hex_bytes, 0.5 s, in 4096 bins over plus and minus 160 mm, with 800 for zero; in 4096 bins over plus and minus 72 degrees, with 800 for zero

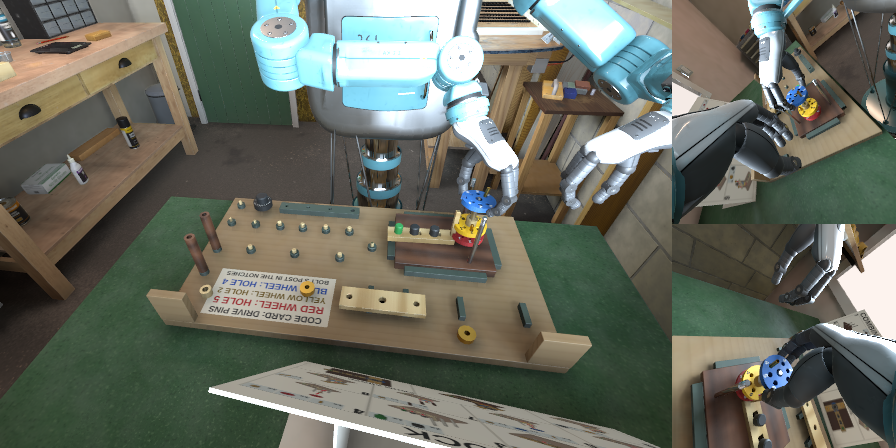R 240 364 469, -5 100 -5, 53 -2 -85, 53, tips 16 13 124, 24 80 126, 6 80 125. L 379 325 417, 1 100 0, 100 -1 7, 28, tips 15 -25 125, 24 -68 126, 6 -68 125. Base. Camera 1306, -2 66 75, 100 3 0

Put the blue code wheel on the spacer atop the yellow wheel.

8127F690A8048778009C4800800800800800800800800800800800800800800800B6B800800800800800800800800800800800800
